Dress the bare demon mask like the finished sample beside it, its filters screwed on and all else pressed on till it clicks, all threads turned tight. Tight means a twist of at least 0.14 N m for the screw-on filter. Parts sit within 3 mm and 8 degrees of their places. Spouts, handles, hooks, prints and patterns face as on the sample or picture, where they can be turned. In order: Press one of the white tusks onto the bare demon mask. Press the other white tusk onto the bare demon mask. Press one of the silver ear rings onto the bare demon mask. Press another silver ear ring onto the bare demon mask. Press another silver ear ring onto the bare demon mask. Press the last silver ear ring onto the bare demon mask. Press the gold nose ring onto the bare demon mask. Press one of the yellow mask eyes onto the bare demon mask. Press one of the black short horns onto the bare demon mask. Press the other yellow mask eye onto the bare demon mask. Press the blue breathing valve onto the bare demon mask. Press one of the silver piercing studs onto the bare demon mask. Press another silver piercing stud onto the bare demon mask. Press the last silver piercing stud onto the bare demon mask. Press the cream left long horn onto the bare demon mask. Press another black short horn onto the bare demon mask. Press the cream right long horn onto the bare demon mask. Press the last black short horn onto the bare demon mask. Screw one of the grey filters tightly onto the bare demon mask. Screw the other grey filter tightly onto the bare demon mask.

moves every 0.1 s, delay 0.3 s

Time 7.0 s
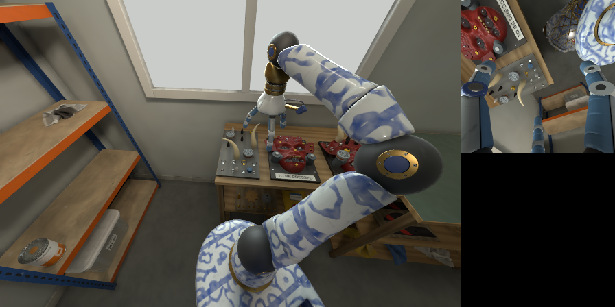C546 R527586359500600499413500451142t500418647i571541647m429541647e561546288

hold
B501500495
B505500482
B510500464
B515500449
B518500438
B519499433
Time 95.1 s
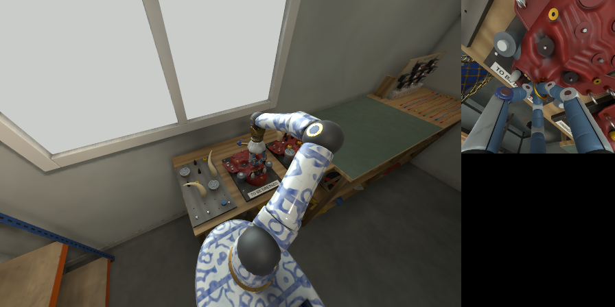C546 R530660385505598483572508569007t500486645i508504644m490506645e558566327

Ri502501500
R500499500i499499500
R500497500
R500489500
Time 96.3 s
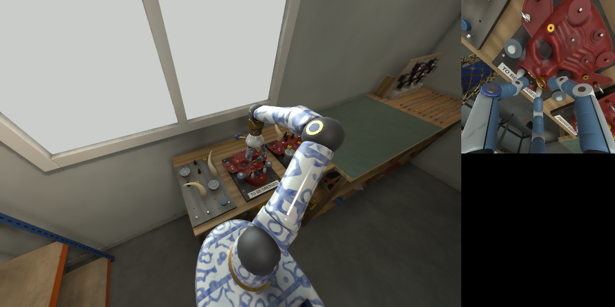C546 R522650388504599484571508570038t500473647i523514647m477514647e552563329

R448494519504498501500
R449494519503498501500
R449494519503498501500
R447497519504498502500
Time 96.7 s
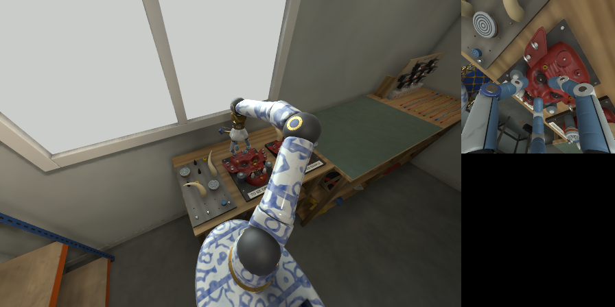C546 R501646396503599489569506572039t500473647i524514647m476514647e540566337

R448501519504498502500
R448506519504497501500
R450513518504497501500
R456523516504498501500
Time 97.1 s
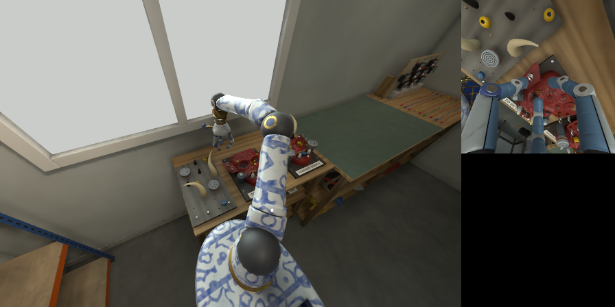C546 R479644403502600493567504575039t500473647i524514647m476514647e525572345

R465533513504498501500
R477544509
R489549505503499501500
R498545502
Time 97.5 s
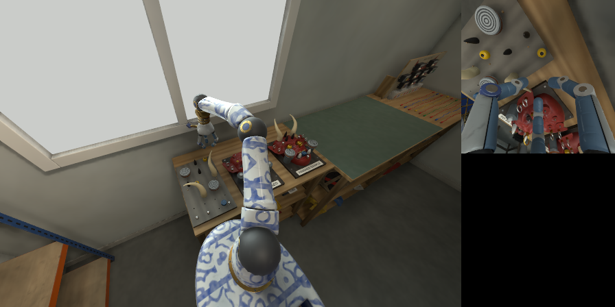C546 R461649410501600497564502577039t500473647i524514647m476514647e513579350

R500537500
R501526500
R501517500
R501508500
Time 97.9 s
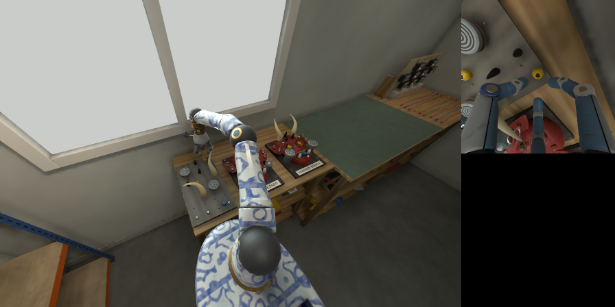C546 R454670412500600500563500578039t500473647i524514647m476514647e508591354

hold
hold
R500504500
R501508499
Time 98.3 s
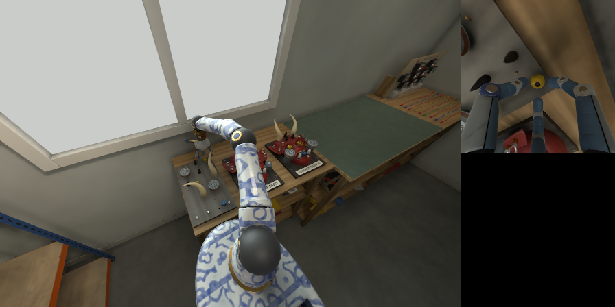C546 R454676413500600500563500578039t500473647i524514647m476514647e508593355

R500511499
R500510500t500503500i498498500m502499500
R500508500t500506500i496497500m504497500
R500505500
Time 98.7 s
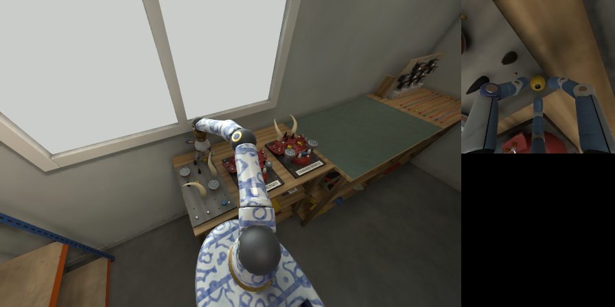C546 R455679412500600500563500578039t500473647i524514647m476514647e508594355

Rt500506500i495498500m504497500
Rt500506500i495498500m505498500
Rt500506500i495498500m505498500
Rt500501500i500499500m502499500
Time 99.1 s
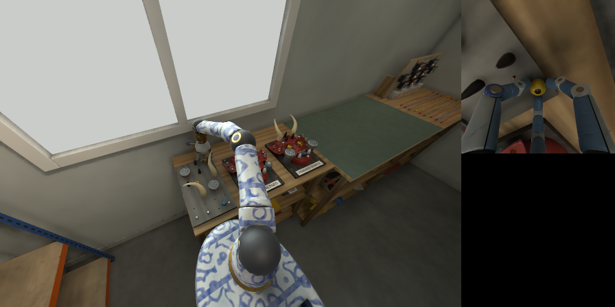C546 R455682412500600500563500578029t500479647i520511647m480511647e508596355

Rt500504498i494496497m505497497
Rt500508495i489493494m510494494
Rt500512494i485491492m514492492
hold
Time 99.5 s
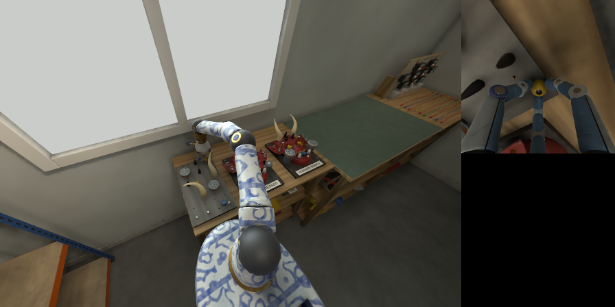C546 R455682412500600500563500578025t500481648i518511647m482511647e508596355

Rm513493494
hold
R500498500i487492493
R500491500
R500482500
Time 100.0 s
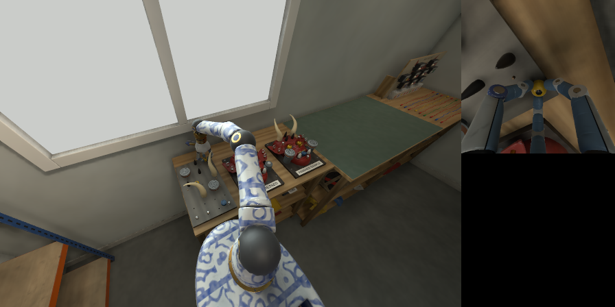C546 R455682412500600500563500578022t500483646i517510646m483510646e508596355

R501468499
R501456499
R503448499500497500500
R507445497499493500500
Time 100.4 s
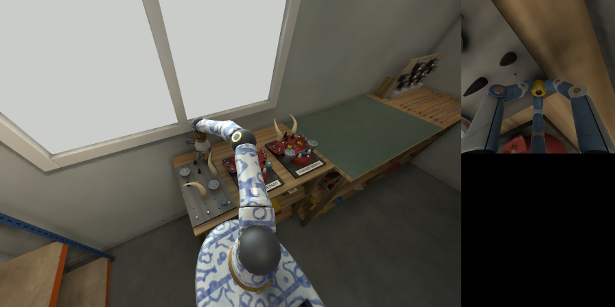C546 R455676412500600500563500578022t500483646i517510646m483510646e509592354

R518450493499491500500
R530456489500489500500
R540467485500487500500
R547477483499487499500
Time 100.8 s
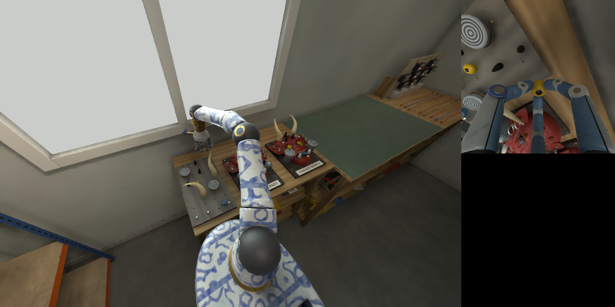C546 R456658412500600500559500581022t500483646i517510646m483510646e510584352

R551487482499486499500
R553494481499486500500
R554499480499485500500e543484475
R553504480499486500500
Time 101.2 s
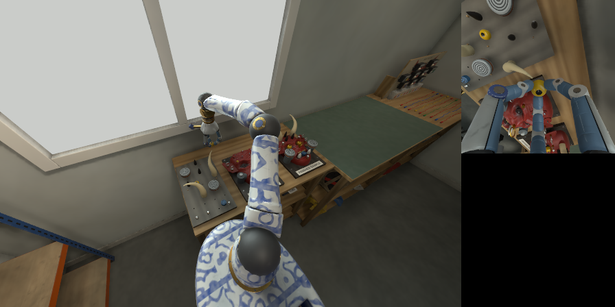C546 R474642405500600501542499591022t500483646i517510646m483510646e530570343

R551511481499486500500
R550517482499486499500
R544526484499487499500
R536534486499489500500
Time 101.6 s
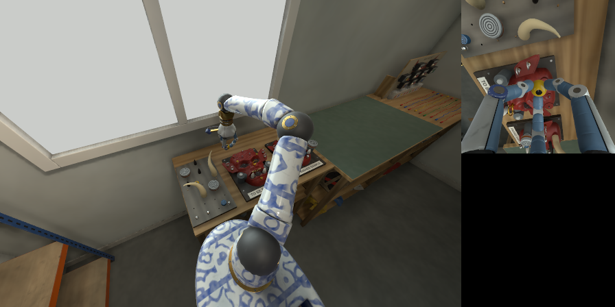C546 R494642398500600501524499597022t500483646i517510646m483510646e544565335

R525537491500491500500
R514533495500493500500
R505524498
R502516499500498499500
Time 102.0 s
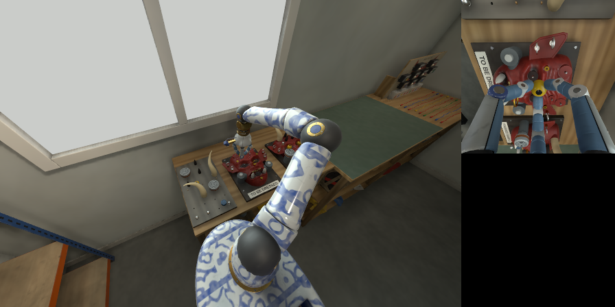C546 R514654391500600500504500600022t500483646i517510646m483510646e559568327

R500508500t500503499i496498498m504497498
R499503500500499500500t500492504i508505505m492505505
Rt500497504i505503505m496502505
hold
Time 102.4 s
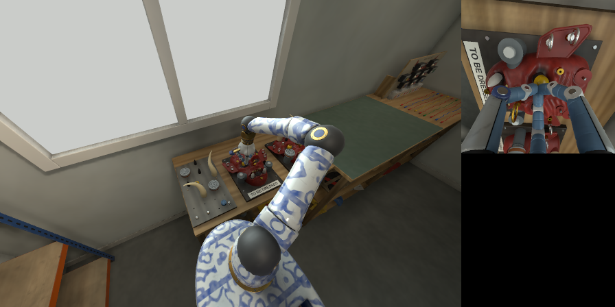C546 R516664390500600500498500600000t500492642i507504641m493504641e561571329

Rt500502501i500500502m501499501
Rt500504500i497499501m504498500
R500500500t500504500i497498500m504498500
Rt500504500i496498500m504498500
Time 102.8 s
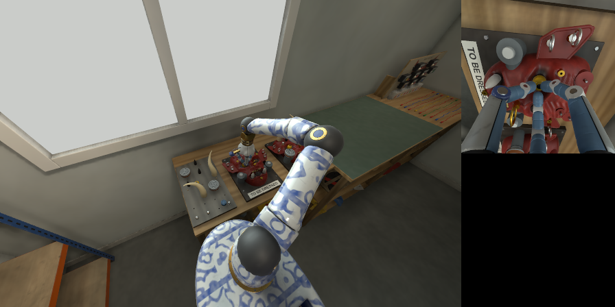C546 R516664390500600500498500600010t500488646i512507646m489506646e561571329

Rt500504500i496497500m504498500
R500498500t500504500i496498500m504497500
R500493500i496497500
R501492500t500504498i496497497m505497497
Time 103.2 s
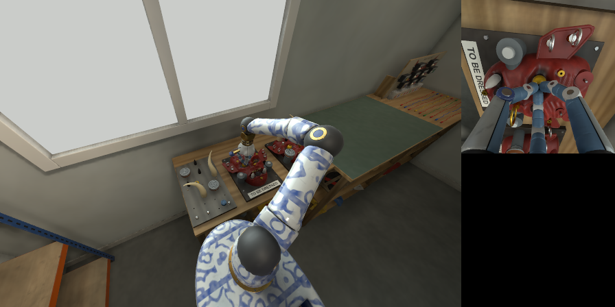C546 R516664390500600500498500600002t500492646i509505647m492505647e561571329

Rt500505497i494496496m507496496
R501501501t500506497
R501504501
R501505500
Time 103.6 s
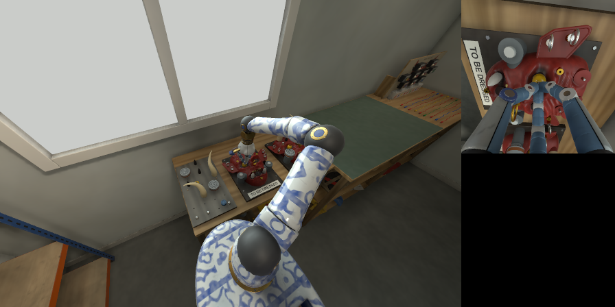C546 R516662390500600500498500600000t500493647i507504648m493504648e561570328

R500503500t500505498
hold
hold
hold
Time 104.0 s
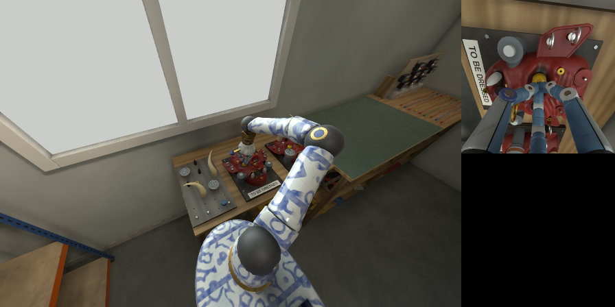C546 R517663390500600500498500600000t500494647i507504647m494504647e561571328

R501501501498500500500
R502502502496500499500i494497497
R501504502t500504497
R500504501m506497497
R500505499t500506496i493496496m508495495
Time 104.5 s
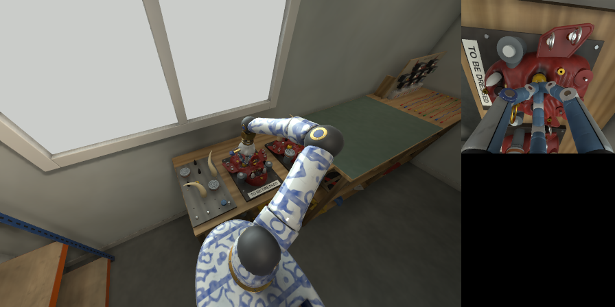C546 R517664390500600499498501600000t500494647i507504647m494504647e561571329

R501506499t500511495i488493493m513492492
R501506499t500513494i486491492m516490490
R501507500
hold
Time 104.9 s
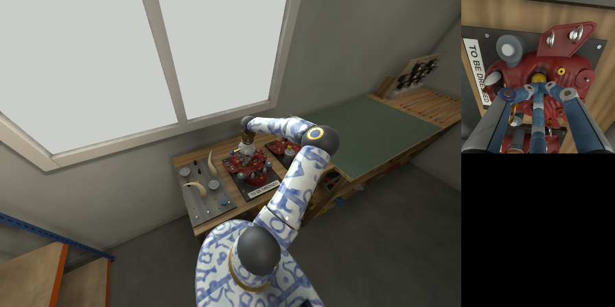C546 R517664391501600497498503600000t500493647i506504646m494504647e560573331

R501506500
hold
hold
R501504500
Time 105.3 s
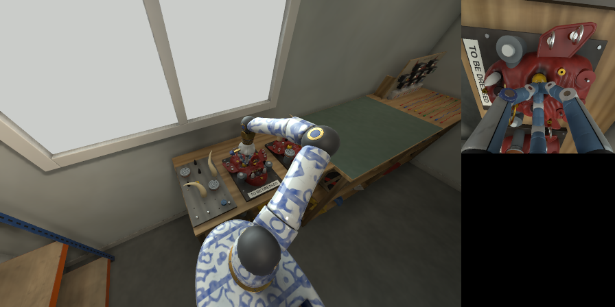C546 R517665391501600497498503600000t500494647i506504646m494504647e560573331

R501502500
R501500500
R501499500i486492491
hold
R500499500
hold
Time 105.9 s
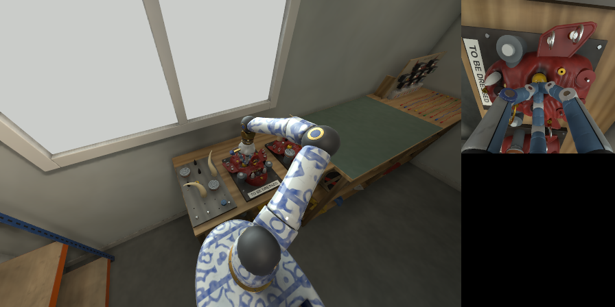C546 R517664391501600497498503600000t500494647i506503647m494504647e560573330

hold
R500500500
R501501500
R501502500t500507497i493496496m508495495
R501502500t500504498i496498498m505497497
R500503500
R500504500
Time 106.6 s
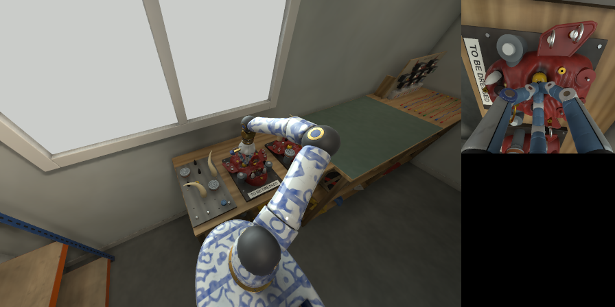C546 R517664391501600497498503600000t500494647i506504647m494504647e560573330

R500504500500500499500i496498498
R500505500t500508495i491495495m511494493
Rt500512493i486492491m516491489
Rt500513493
hold
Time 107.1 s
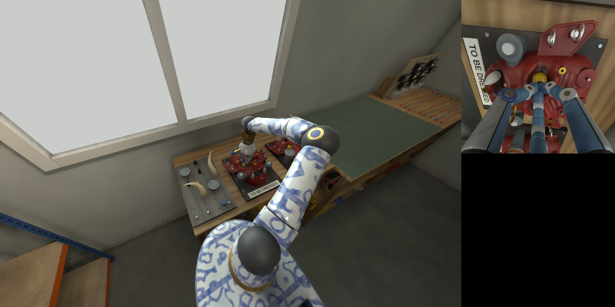C546 R517665391501600497498503600000t500493647i506504646m494504648e560573331

Rm515491490
hold
R501502501
R501500501
R500499500
R500497500
Ri486491491
hold
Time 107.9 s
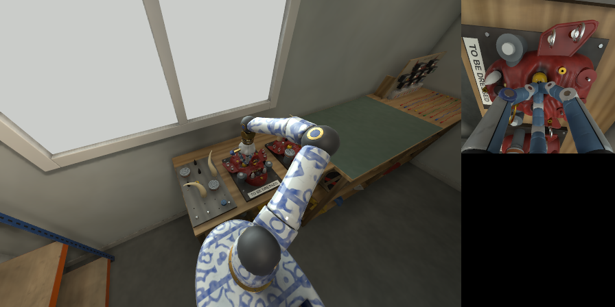C546 R517664391502600497498503600000t500494647i506504646m494504647e560572331

hold
R501501500
R501501500500500499500
R501502500
R500502500t500507497i493496496m508495495
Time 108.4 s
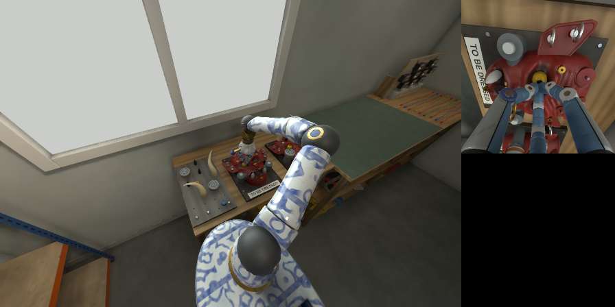C546 R517664391502600497498503600000t500494647i506504646m494504647e560572330

R500503500t500504498i496498498m505497497
R500503500
Rt500506497i494496497m508495496
R500504500t500511495i489493494m513492492
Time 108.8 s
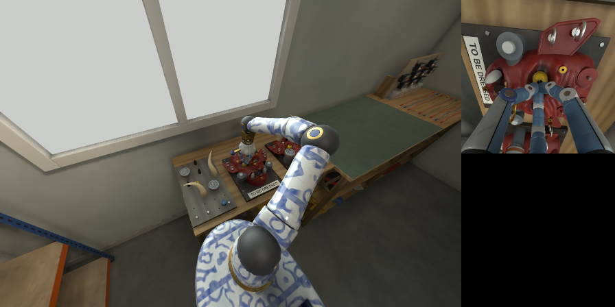C546 R518664391502600497498503600000t500494647i506504646m494504647e560572331

Rt500513493i486491491m516490489
hold
Rm516491490
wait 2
R500502501
R500500501
R500498500
R500497500
R500497500t500512494i487492492m514491491
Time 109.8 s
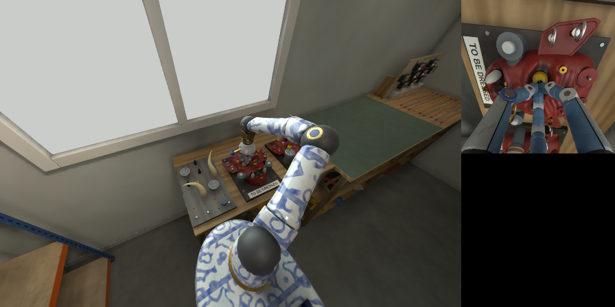C546 R518664391502600497498503600000t500494647i506504646m494504647e560572331

Rt500513493i486492491m515491489
hold
Rm515491490
Ri486491491
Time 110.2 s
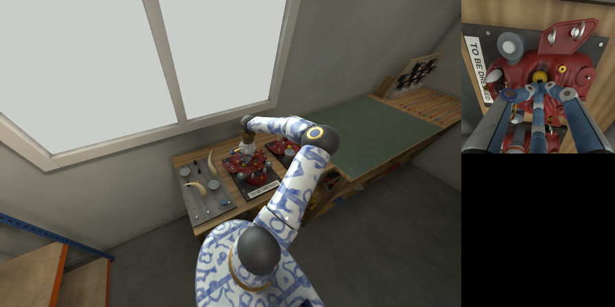C546 R518664391502600497498503600000t500494647i506504646m494504647e560572330

R501500500499500501500
R502501501498500503500t500506497i493495497m508495496
R502502501t500504498i496497498m505497497
R501502500
R500502500i496497497
R500503500
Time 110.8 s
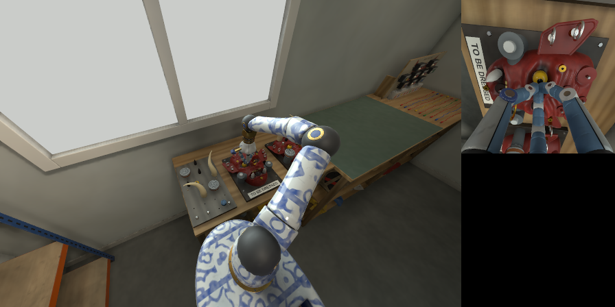C546 R518664391500600495498505600000t500494647i506504647m494504648e561573331

R500503500i496498498
Rt500504497
Rt500508495i491495495m510494493
Rt500512493i486492492m515491490
Rm515491490
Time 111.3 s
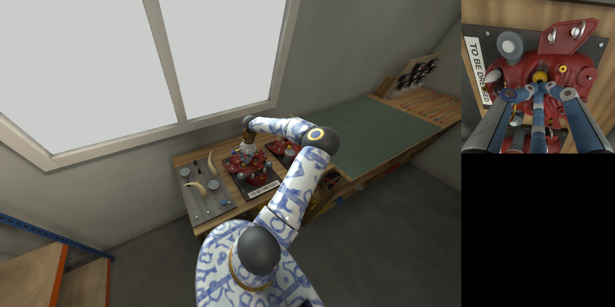C546 R518665391500600495498505600000t500493647i506504646m494504647e561574331

Rt500512494i486492492
Rt500513494
R501500500m515491490
R501498500
R500497500i486491491
R500496500
R500497500t500512493
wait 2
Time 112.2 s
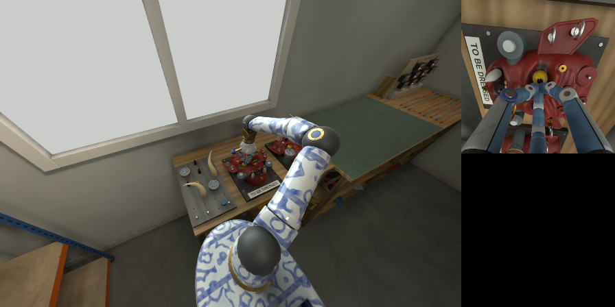C546 R518664391500600495498505600000t500495647i506504646m494504647e561573331

R500501500498500500500
R501502501497500501500t500509495i489493494m512492493
R501502501t500504498i496497498m505496497
R501501500t500503498m505497497
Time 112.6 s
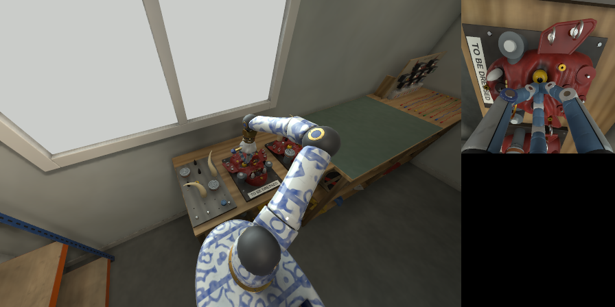C546 R518663391500600494498506600000t500495647i506504646m494504647e561573331

R500502500i496498498
R500503500
hold
R500502500i496498498
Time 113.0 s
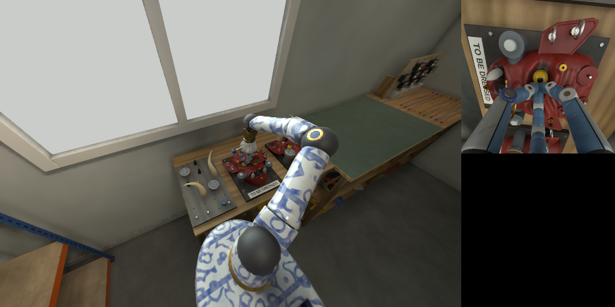C546 R519664391499600492498508600000t500493647i506504647m493504647e561575332

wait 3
R500500500
hold
Ri496499498
hold
Rt500503498i497499498m504498497
Rt500495499i503503500m498501499
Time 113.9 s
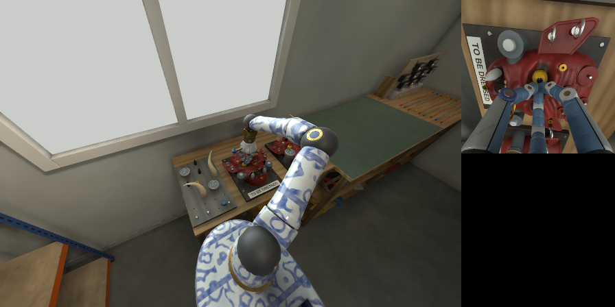C546 R519664392499600492498508600000t500493647i506504646m493504647e561575332

Rt500486500i511507501m489506500
Rt500483500i515509501m486508500
Ri514508501
hold
Ri503501500
Rm499500500
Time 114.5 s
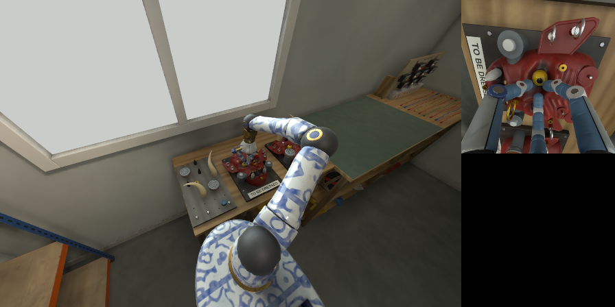C546 R519665392499600492498508600028t500477647i518512647m482511647e561575332

R500499500t500501500i501500500
R500496500
R498495498501500500500t500505500i496497500m504498500
R493497496505500499500t500505500m505497500
R490499495507500499500t500505500i496497500
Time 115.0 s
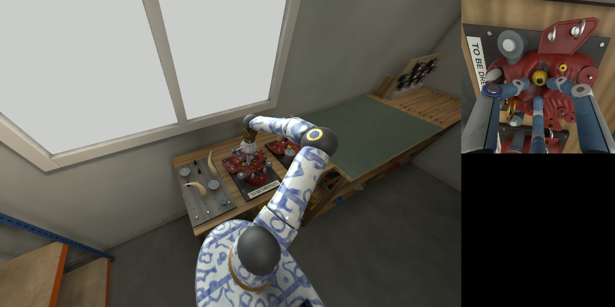C546 R519664392499600492498507600033t500475647i521513647m479512647e561575332

R493500497505500499500t500505500i495497500m505497500
R499499500t500505500i495497500m505497500
Rt500505500m505497500
R500500500t500505500i495497500m505497500
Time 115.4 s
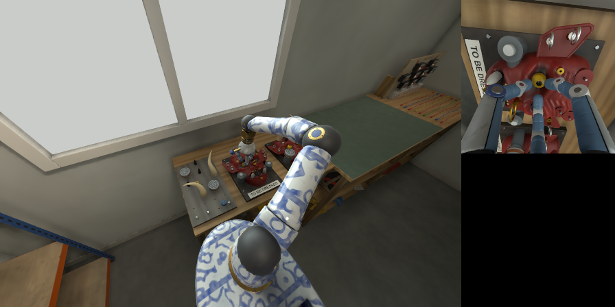C546 R516663390500600499498501600023t500481647i517510647m484509647e560571329

Rt500505500i495497500m505497500
R500501500t500505500i495497500m505497500
R500502500t500505500i495497500m505497500
R500504500t500505500i495497500m505497500
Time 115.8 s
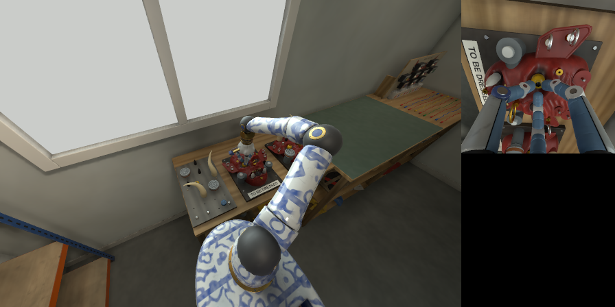C546 R516663390500600500498500600010t500488647i512507647m489506647e560571329

R500506500t500502500i498499499m502499499
R500507500t500505498i494497497m507496496
R500509500i493497496
R500510500t500506497i492496496m509495496
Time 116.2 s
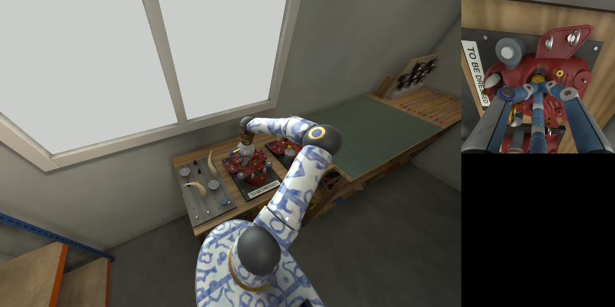C546 R516664390500600500498500600001t500492647i508504648m493504648e560571329

Rt500512493i484492491m516491490
Rt500518490i478488485m523487484
Rt500518490
Rt500517490
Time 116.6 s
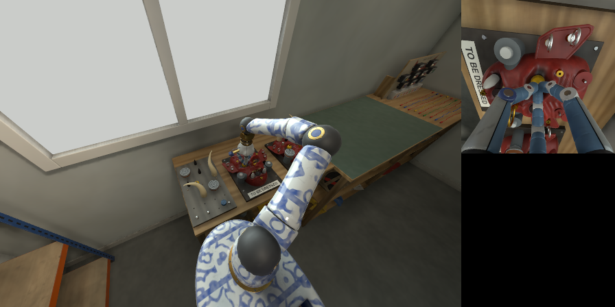C546 R516665391500600501498500600000t500494647i506503646m494503647e560571330

R500511499i479488485
R500513499
R500515499
hold
hold
R501517499
R501518499
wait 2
R500514500
R500508500
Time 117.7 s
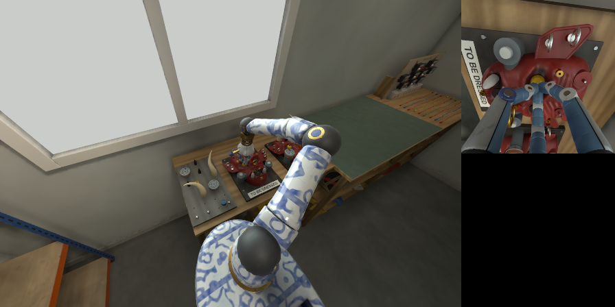C546 R516665391500600501497499600000t500494646i506503646m494503647e560571331

R500500499
R499492499
R491486496500503501500t500508494i488493491m514492490
R481485493500506501500t500494499i502501498m498501497
R465488489500509500500t500485500i512507500m487507499
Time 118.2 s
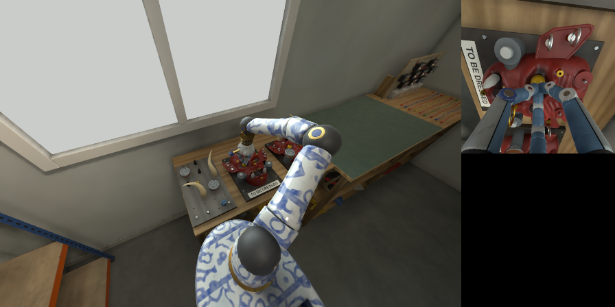C546 R515663390500600500498500600000t500494646i506503646m495503647e560571329

R453492485500512500500t500485501i513508501m487508501
R447495483500515500500m489507502
R446497482500516500500
R444498482500517501500t500499500
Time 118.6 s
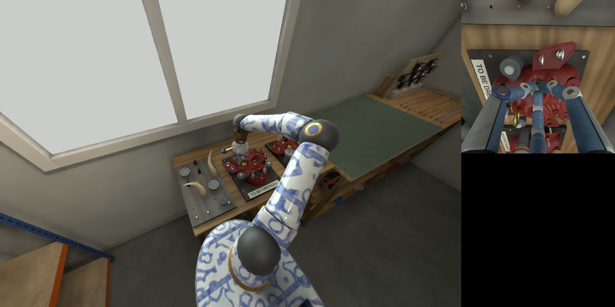C546 R502658386500600500510500599018t500482646i514508646m486508645e553565330

R445499482500518501500
R445499481500519501500
R445498482500519501500
R445500482499519501500
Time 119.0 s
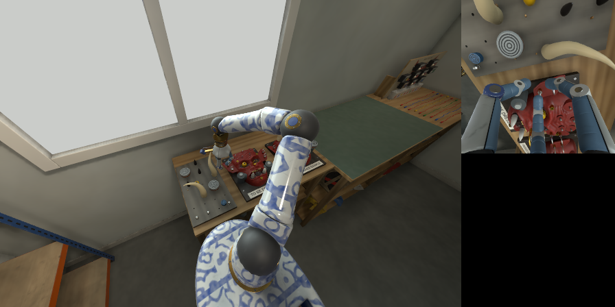C546 R482657379500600500532500595029t500477647i519511647m481511647e542562333

R445503482500518501500
R447508482500517500500
R451514483500515500500
R461521487500512501500e473519514
